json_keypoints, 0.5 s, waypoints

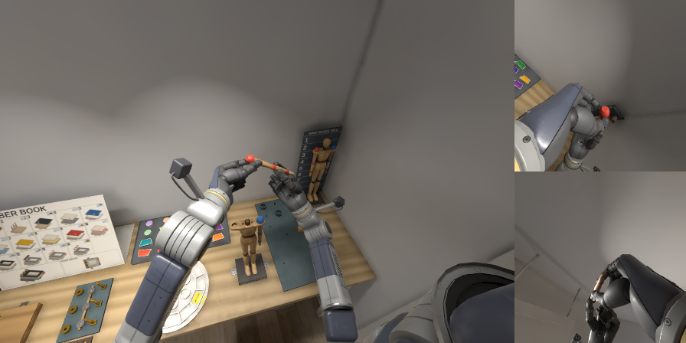R 485 -159 1271, -5 52 85, 100 9 0, 7, tips 15 31 125, 16 62 125, 7 45 63, -10 43 56, -22 42 51. L 475 -89 1316, 40 -92 2, -85 -36 38, 2, tips 15 -35 124, 16 -60 125, 7 -44 63, -10 -41 57, -22 -41 51. Base. Camera 114 -18 1633, 71 -16 -69, -21 -98 0
{"right": {"points": [490.9, -221.5, 1168.6, 471.6, -160.2, 1270.8, 498.6, -157.6, 1270.8], "thumb": [15.1, 31.5, 124.6], "index": [15.7, 62.2, 125.4], "middle": [6.7, 45.1, 62.7], "ring": [-9.9, 43.1, 55.9], "little": [-22.0, 42.1, 50.9]}, "left": {"points": [427.1, 21.5, 1313.8, 465.3, -92.7, 1320.3, 484.1, -84.7, 1311.9], "thumb": [15.3, -35.0, 124.3], "index": [15.7, -59.8, 125.5], "middle": [6.7, -44.4, 63.1], "ring": [-10.1, -41.3, 56.6], "little": [-21.7, -41.4, 51.5]}, "base": [0.0, 0.0, 0.000]}

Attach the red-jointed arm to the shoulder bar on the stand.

{"right": {"points": [490.9, -221.6, 1168.6, 462.6, -161.1, 1270.8, 507.7, -156.8, 1270.8], "thumb": [14.9, 19.0, 124.6], "index": [14.7, 74.2, 125.3], "middle": [6.2, 43.7, 73.2], "ring": [-9.8, 41.5, 62.7], "little": [-21.0, 39.0, 58.3]}, "left": {"points": [427.1, 21.4, 1313.8, 466.1, -92.3, 1319.9, 483.2, -85.1, 1312.3], "thumb": [16.4, -44.8, 120.7], "index": [17.4, -49.0, 122.1], "middle": [6.6, -44.3, 63.0], "ring": [-10.1, -42.6, 55.9], "little": [-21.4, -41.8, 51.3]}, "base": [0.1, 0.1, 0.000]}
